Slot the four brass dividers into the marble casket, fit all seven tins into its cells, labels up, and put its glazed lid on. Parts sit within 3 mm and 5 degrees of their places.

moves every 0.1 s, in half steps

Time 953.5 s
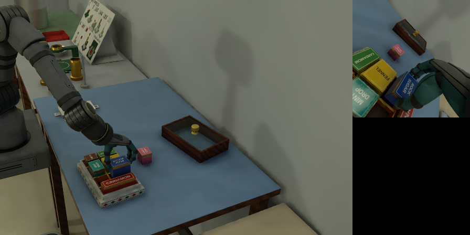C530 R463676478500600500586500551051t513504605i520568605m505568605e392581498

R503524503
R501522501
R501522501
R501524501
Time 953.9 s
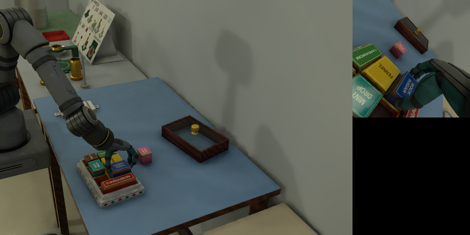C530 R463680478500600500586500551051t513504605i520568605m505568605e394582497

R501524501
R500520500
R500514500
hold
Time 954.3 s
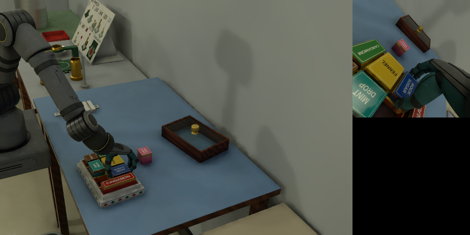C530 R463683478500600500586500551051t513504605i520568605m505568605e396583496

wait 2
Rt500509500i500496500m500496499
Rt500501500i500499500m500499500
Rt500499500i500501500m500501500
Rt500499500i500502500m500502500
Rt500498500i500502500m500502500
Rt500498500i500503500m500503500
Rt500496500i500507500m500507500
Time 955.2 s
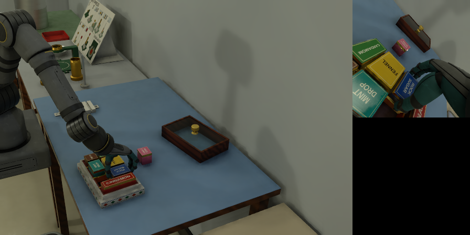C530 R463684478500600500586500551058t512501605i520572605m505572605e396583496

Rt500498500i500507500
Rt500501500
Rm500502500
R501492501t500504500i500495500m500495500
R501470501t500505500i500495500m500495500
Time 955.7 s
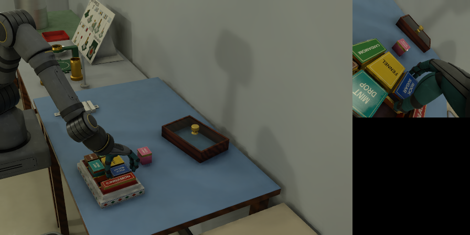C530 R463683478500600500586500551063t512501605i520576605m505576605e396583496

R509450510i500495500m500495500
R527436532500502500500t501500500i500499500m501500500
R547440566t500504500i500499500m500499500
R560458605500504500500t500508500i500496500m500496500
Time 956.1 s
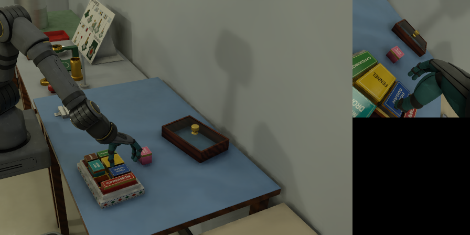C530 R466675483500600499586500550056t513504605i520572605m506572605e392581500

R562482627500506500500t500509500
R556512630500506500500t500501500i500499500m500499500
R543534612501506499500t500499500
R530548581
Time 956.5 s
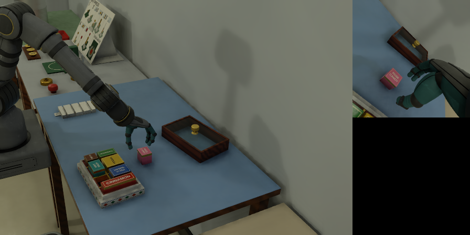C530 R476674502500600499588501548048t513509605i520570605m505570605e394581505

R519546550
R510530526
R505514512500500500500
hold
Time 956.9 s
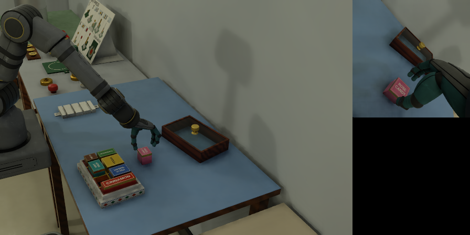C530 R478680509500600500588500547049t513509605i520570605m505570605e398583505

hold
hold
R500510500
R500520500t500503500i500497500m500497500
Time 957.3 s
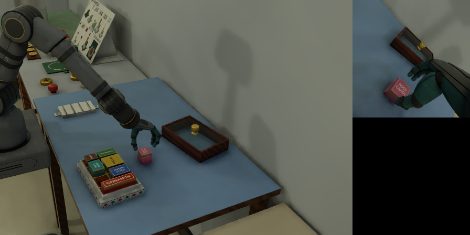C530 R478681509500600500588500547049t513509605i520570605m505570605e398583505

R500528500t500505500i500495500m500495500
R500528500i500495500m500495500
R500520500t500504500i500495500m500495500
Rt500504500i500495500m500495500
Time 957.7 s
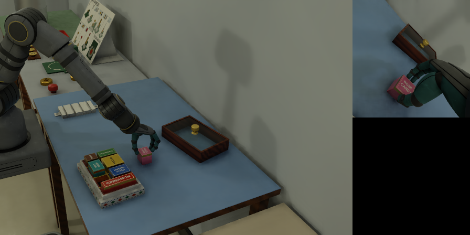C530 R478685509500600500588500547037t513514605i520564605m505564605e401584504

R500504500t500504500i500495500m500495500
Rt500504500i500495500m500495500
Rt500501500i500499500m500499500
Rt500506499i500498499m500498499
Rt501512498i499496499m500496498
Rt501514497i499494499m500494498
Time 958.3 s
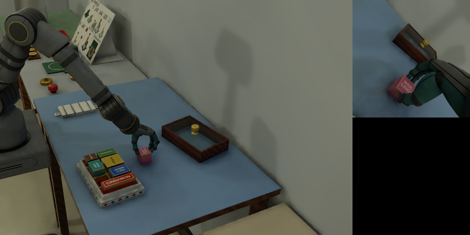C530 R478686509500600500588500547032t513516605i520561605m505561605e401585504

hold
Rt501514497i499492499m500493498
hold
hold
R500482497
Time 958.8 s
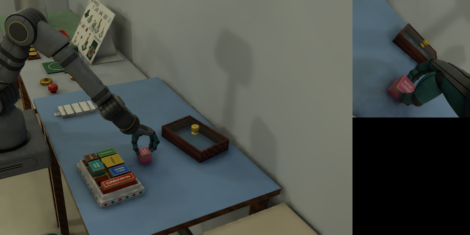C530 R478686509500600500588500547031t513517604i520561606m506561605e401585504

R498462491
R491436476
R485420457500498500500
R477404434
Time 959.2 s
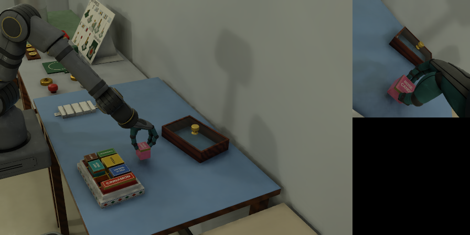C530 R477677506500600500588500547031t513517604i520561606m506561605e396582505

R470400414
R458424392500496503500
R445456377
R434484368500494503500
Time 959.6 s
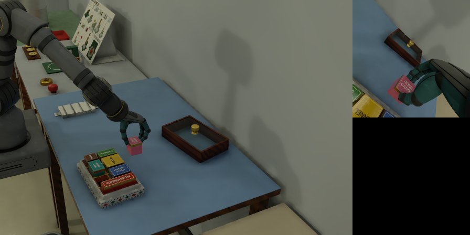C530 R472665493500600500587500549031t513517604i520561606m506561605e388579503

R424500375500496500500
R418512404500496500500
R416524438
R432534470
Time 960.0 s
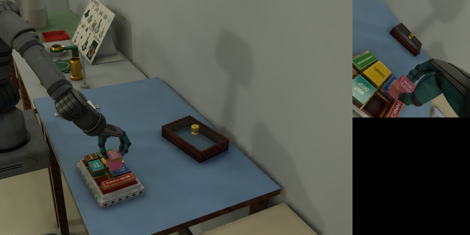C530 R459665474500600500586500551031t513517604i520561606m506561605e385578500

R450538486
R472528496
hold
hold
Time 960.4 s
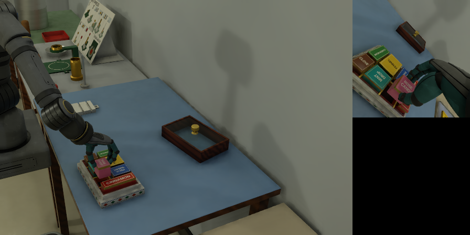C530 R451670471500600500586500551031t513517604i520561606m506561605e384578499

hold
hold
R503512500501500501500
R503524500503498500500
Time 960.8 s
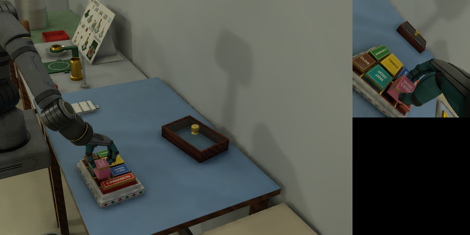C530 R451671471499600500586500551031t513517604i520561606m506561605e384578499

R503530500
R503530500504500499500
R503526500503500500500
R503524500
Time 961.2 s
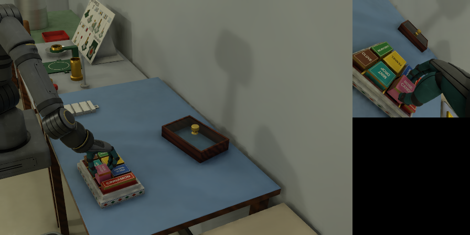C530 R451676471500600502586499551031t513517604i520561606m506561605e388580497

R503522500
R501520501
R500514500
hold
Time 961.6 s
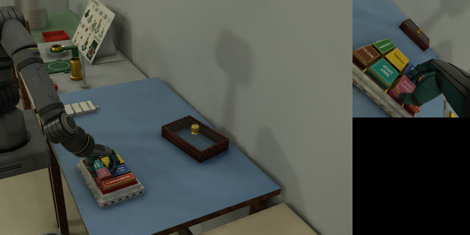C530 R451679471500600502586499552031t513517604i520561606m506561605e390581496

hold
hold
R501500501t500510498i500494499m499495499
Rt500503500i500498500m500498500
Rt500499500i500501500m500501500
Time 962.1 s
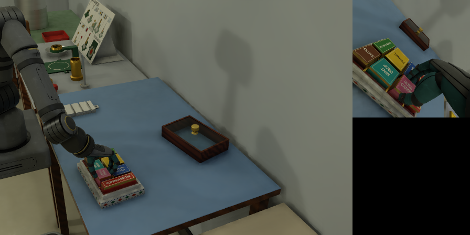C530 R451679471500600502586499551032t513516604i520561606m505561605e390581496

Rt500499500i500502500
Rt500499500i500503500m500502500
Rt500499500i500504500m500503500
Rt501496500i500508500m500506500
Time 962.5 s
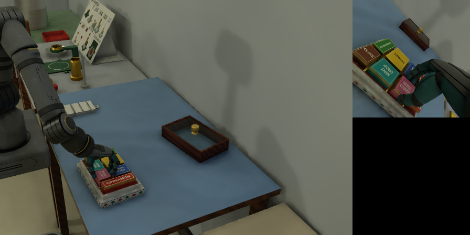C530 R451679471500600502586499551035t512514605i520561605m506563605e390581496

Rt500497500i500508500m500507500
Ri500509500m500506500
Ri500509500m500506501
Ri500504500
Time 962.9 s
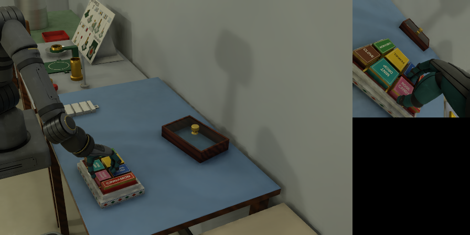C530 R451679471500600502586499551045t513511605i520570605m506568605e390581496

Ri500499500
Ri500497500
Ri500497500
Ri500498500
Rm500501501
hold
R504492502t500501500m499500500
R511472506t500506500i500497500m500498500
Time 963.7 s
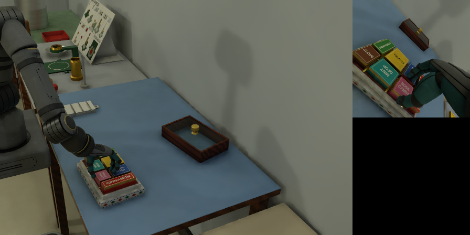C530 R451679471500600502586499551045t513511605i520568605m505569605e390581496

R532456517500498500500t501510499i500495500m500495499
R562450535499496499500t501514497i500493499m500492498
R586458565496494498500t500497500i500501500m500499500
R599472596494494497500
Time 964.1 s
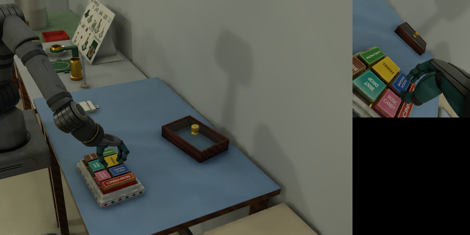C530 R459672476500600501585499553029t513521603i520563605m505563604e389580499

R604482622494494497500
R609488631494492497500
R615490628494492497500
R620490626495492494500
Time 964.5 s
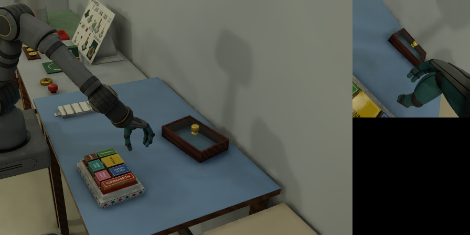C530 R477670495501600498583500556040t513513604i520566605m505566605e395582503

R622490624495492494500
R622490624495492494500
R622492624495492494500
R623492623495492494500
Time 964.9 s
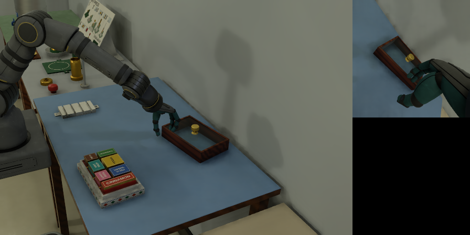C530 R497668515503600495580501560040t513513604i520566605m505566605e406588509

R618498617496492496500
R607508608496494496500
R588520587496494496500
R564530564
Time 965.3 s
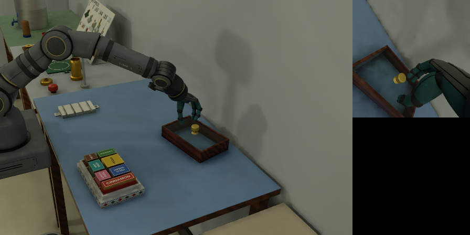C530 R515669533505600493577501563040t513513604i520566605m505566605e419601517

R541530539
hold
R508510506
hold
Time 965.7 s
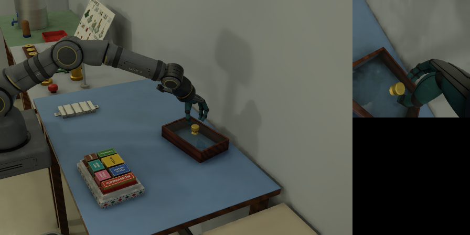C530 R520673538506600492577501564040t513513604i520566605m505566605e423608519

hold
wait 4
R500498497
hold
hold
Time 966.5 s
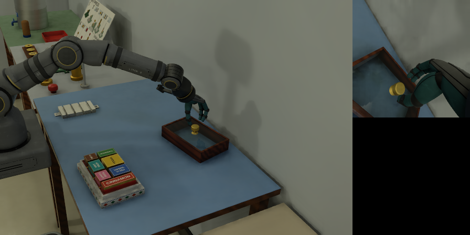C530 R520673538506599492577500564040t513513604i520566605m505566605e423608519

hold
R500518500
R500536500
R499552499
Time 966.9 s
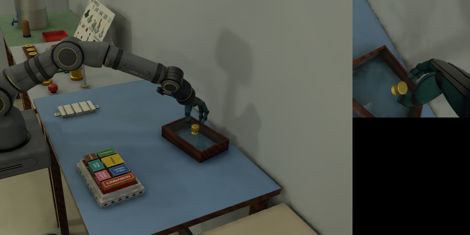C530 R520676538506599492577500564040t513513604i520566605m505566605e424608519

R499552499t500503500i500497500m500497500
R500538500t500505500i500495500m500495500
R500522500t500505500
Rt500505500i500495500m500495500
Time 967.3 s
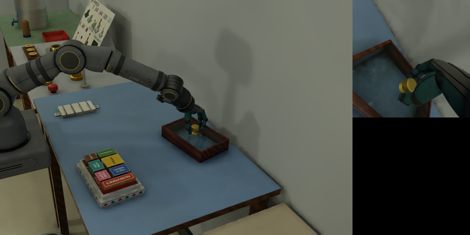C530 R520682538506599492577500564032t513517605i520562605m505561605e425611518

Rt500504500i500495500m500495500
Rt500504500i500495500m500495500
Rt500504500i500495500m500495500
Rt500504500i500495500m500495500
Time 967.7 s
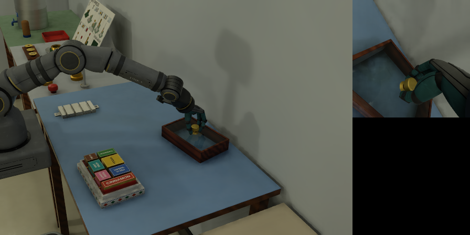C530 R520682538506599492577500564022t513521605i520556605m505556605e425611518

Rt500505500i500495500m500495500
Rt500505500i500495500m500495500
Rt500499500i500499500m500495500
Rt500503499i500498499m500499499
Rt500508498i500496499m500498499
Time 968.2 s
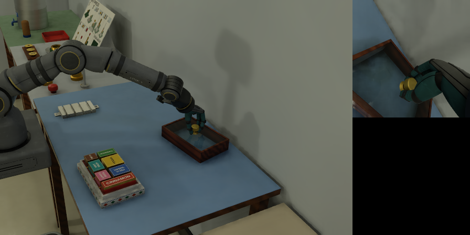C530 R520682538506599492577500564016t513523605i520553606m505551606e425611518

Rt501513496i499494498m500497498
R500498500
Rt501512497i499493498m500496498
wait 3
R500496503
hold
hold
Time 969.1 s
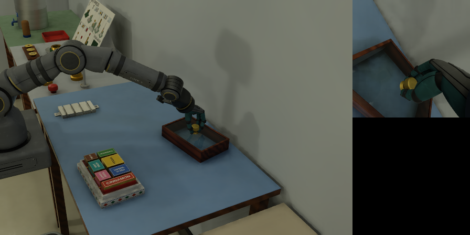C530 R520682538506599492577500564013t513525604i520552605m505551605e425611518

hold
R500486500
R499476499
R495460494e488480505
R485452487e481468503
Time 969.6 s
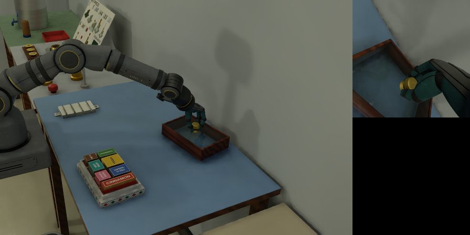C530 R520680538506599492577500564013t513525604i520552605m505551605e424610519

R469444475500502500500
R454444458500504500500
R435446443500504500500
R421450431500506500500
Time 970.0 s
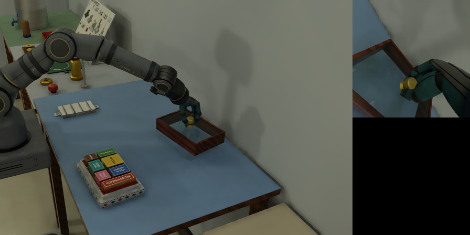C530 R514672532507599492578500563013t513526604i520552605m505551605e418600517

R409454424501506501500
R405458419500506503500
R399460416500506503500
R400460415499506501500
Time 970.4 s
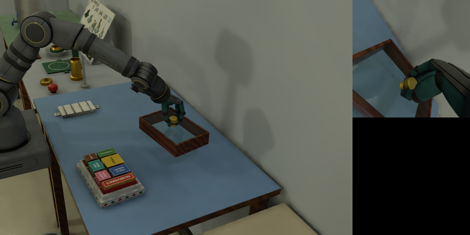C530 R501665521506600492580500560013t513526604i520552605m505551605e405587512

R399460413499508501500
R401464412
R408474405500508503500
R414484397501508501500
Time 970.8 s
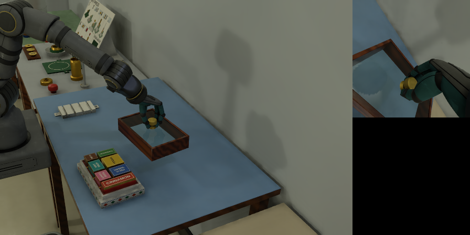C530 R483659505506599491582500557013t513526604i520552605m505551605e391579508

R420492394501508501500
R418498399500508500500
R415502415499506501500
R411506435
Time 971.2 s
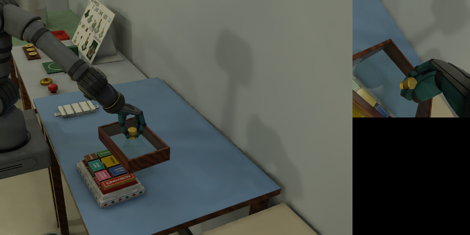C530 R469659489506599492585500553013t513526604i520552605m505551605e382577506

R416512455500504503500
R426518470
R446524479
R462528486500502500500
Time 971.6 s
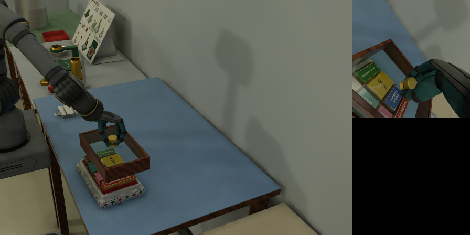C530 R456662483505600491586500552013t513526604i520552605m505551605e375576506

hold
R492510497
R499502499
Rt502511497
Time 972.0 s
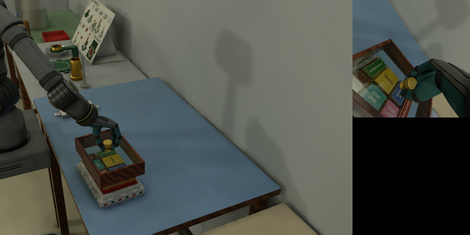C530 R454664482505600491586500551013t513526604i520552605m505551605e375576505

R500498500
hold
hold
hold
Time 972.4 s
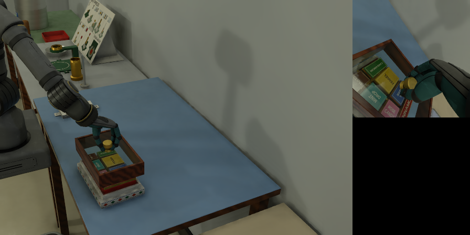C530 R454665482505600491586500551013t514525604i520552605m505551605e375576505

R501500501
hold
hold
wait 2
R500506500
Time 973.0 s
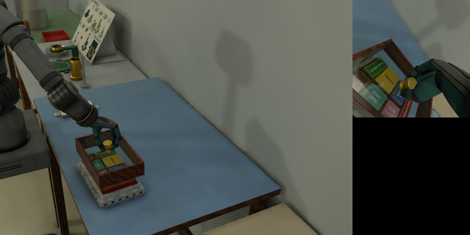C530 R454665482505600491586500551013t514525604i520552605m505551605e375576505

R501514499
R500524497
R500530497
R499530499500498500500
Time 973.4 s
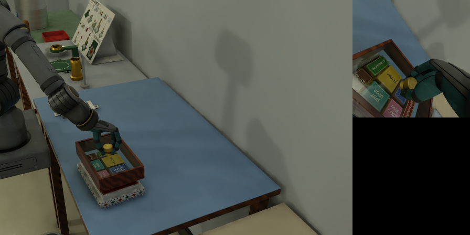C530 R454669482505600491586500551013t514525604i520552605m505551605e377576505

R499524499
R500514500
hold
hold
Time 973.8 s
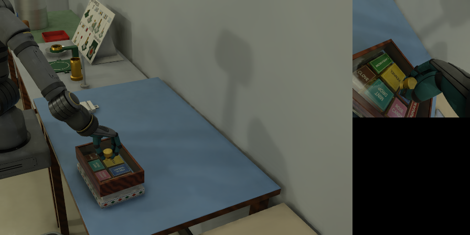C530 R454672481505600492585500552013t514525604i520552605m505551605e380577504

hold
hold
R501502499
R501506499
R501510499
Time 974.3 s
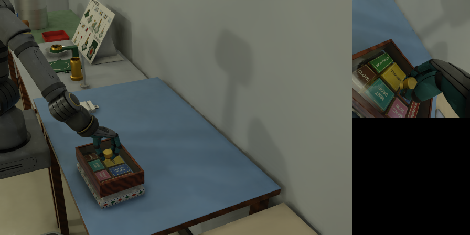C530 R454673481505600491585500552013t514525604i520552605m505551605e380577504

R500512500
hold
hold
hold
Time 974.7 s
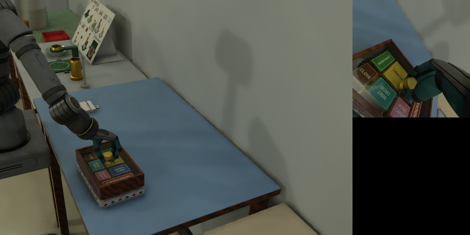C530 R454675481505600491585500552013t514525604i520552605m505551605e382577503

hold
R501502501
R501506501
R501510501501500501500
R500510500
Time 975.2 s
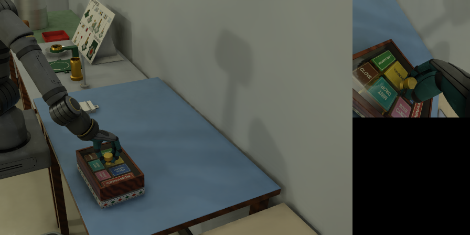C530 R454676481505600492585500552013t514525604i520552605m505551605e383577503

R500508500
hold
hold
hold
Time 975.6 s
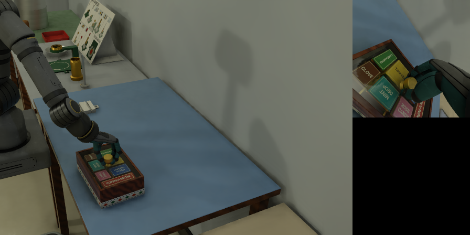C530 R454677481505600492586500552013t514525604i520552605m505549604e384577503

R501502501t500508498i499495499m500498500
Rt500503499i500498499m500499500
Rt500499500i500501500m500501500
Rt500499500i500502500m500502500
Rt500499500i500503500m500503500
Rt500498500i500503500m500504500
Rt500494500i500508501m500507501
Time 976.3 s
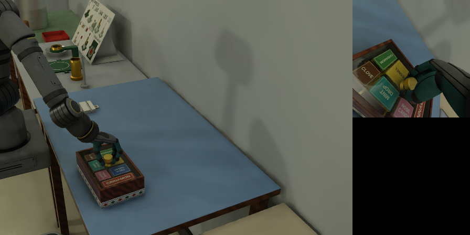C530 R453677481504600492585500552018t513523605i520554605m505553604e384578503

Rt500488500i500514500m500512501
Rt500488500i500515500m500511501
Rt500494500i500514500
Rt500499500i499509500
